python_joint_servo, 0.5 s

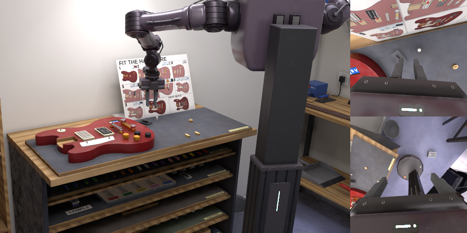R joints 157 53 -120 141 -77 44 -157, 306 -191 438, 0 1 -100, -51 -86 0, 110. L joints 70 63 -94 86 -67 -8 -61, 459 380 104, 0 0 -100, 12 -99 0, 25. Torso joints 915. Base. Camera -1466 696 714, 92 -21 -32, -20 -98 5
right.servo_j([2.744, 0.926, -2.099, 2.456, -1.352, 0.765, -2.740])
right.gripper.move(0.110)
left.servo_j([1.215, 1.098, -1.638, 1.505, -1.176, -0.134, -1.059])
left.gripper.move(0.025)
torso.move(0.915)
base.move(0.000, 0.000, 0.000)

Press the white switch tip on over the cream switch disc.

right.servo_j([2.745, 0.928, -2.097, 2.459, -1.352, 0.767, -2.738])
left.servo_j([1.134, 0.945, -1.629, 1.369, -1.114, -0.162, -0.862])
